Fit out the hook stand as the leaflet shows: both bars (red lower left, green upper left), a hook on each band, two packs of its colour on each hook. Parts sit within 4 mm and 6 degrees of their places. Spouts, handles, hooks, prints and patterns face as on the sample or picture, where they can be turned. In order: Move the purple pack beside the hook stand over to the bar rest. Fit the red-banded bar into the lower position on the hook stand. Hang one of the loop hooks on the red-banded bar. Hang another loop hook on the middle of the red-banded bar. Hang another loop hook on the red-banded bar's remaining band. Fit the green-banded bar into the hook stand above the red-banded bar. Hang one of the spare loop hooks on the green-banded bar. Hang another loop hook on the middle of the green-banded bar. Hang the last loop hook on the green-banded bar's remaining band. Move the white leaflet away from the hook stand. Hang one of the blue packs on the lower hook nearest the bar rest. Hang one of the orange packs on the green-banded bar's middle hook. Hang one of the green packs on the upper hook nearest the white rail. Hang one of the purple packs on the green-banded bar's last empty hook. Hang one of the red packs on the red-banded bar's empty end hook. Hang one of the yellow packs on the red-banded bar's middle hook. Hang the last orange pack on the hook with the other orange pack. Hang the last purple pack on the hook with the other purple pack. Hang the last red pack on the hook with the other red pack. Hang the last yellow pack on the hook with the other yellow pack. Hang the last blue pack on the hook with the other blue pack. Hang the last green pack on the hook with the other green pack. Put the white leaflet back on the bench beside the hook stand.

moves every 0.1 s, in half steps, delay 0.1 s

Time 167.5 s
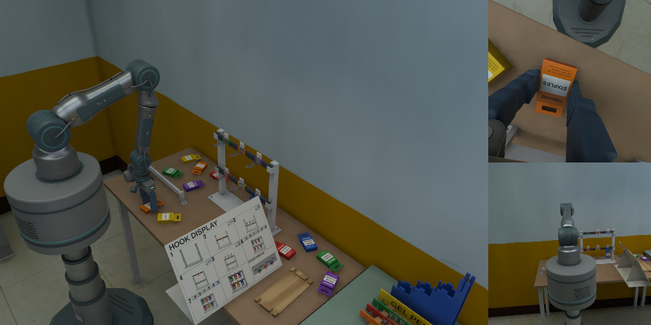C533 R390811629500600500428500569048e401653637

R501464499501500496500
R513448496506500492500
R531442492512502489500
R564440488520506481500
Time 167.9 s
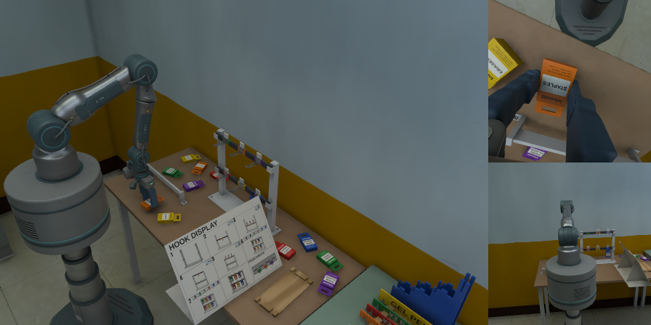C533 R392803628504600503428501569048e400647635

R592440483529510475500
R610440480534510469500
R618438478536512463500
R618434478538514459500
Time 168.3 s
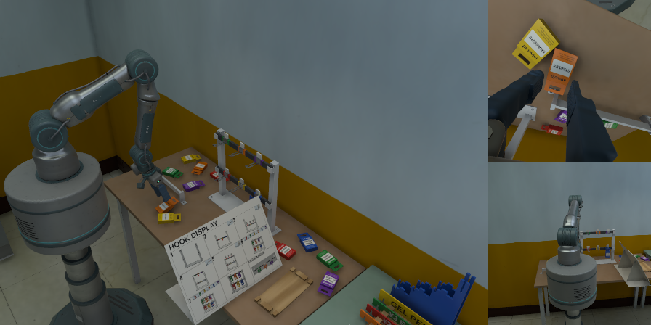C533 R411791625523595523432499574044e406637617

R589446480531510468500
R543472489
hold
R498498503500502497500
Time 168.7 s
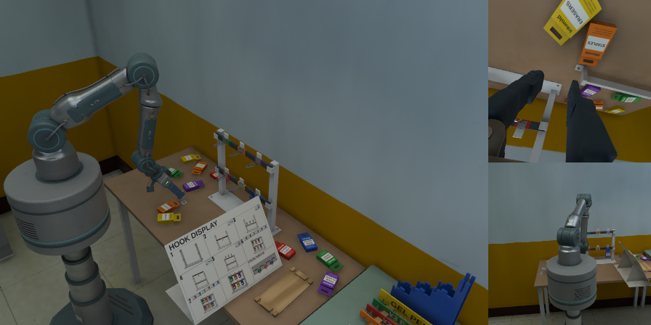C533 R427783621540584536436497577044e411634600

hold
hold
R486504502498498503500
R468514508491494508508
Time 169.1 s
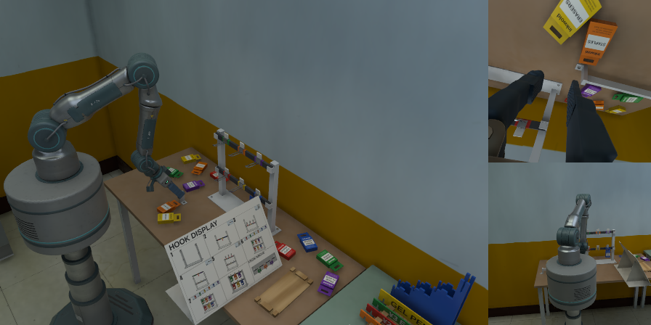C533 R427783622541584536437498578044e411635601

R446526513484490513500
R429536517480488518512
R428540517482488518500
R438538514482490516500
